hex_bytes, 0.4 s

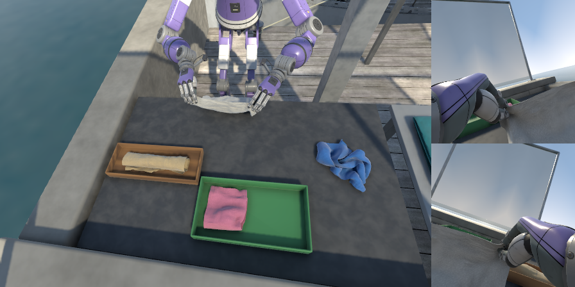R -160 698 650, 21 70 -68, -17 -66 -73, 0, tips 14 47 121, 21 56 126, 5 55 124, -13 51 121. L 70 699 598, -59 66 -46, 17 66 73, 0, tips 13 -41 124, 22 -48 125, 3 -47 126, -13 -47 122. Base. Camera 1647, -9 85 52, 99 11 0

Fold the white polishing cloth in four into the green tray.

7928209687507D87A5FFF8008008008008008008008008008008008007367ED93F88F7F5851FFF800800800800800800800800800800800800800800800
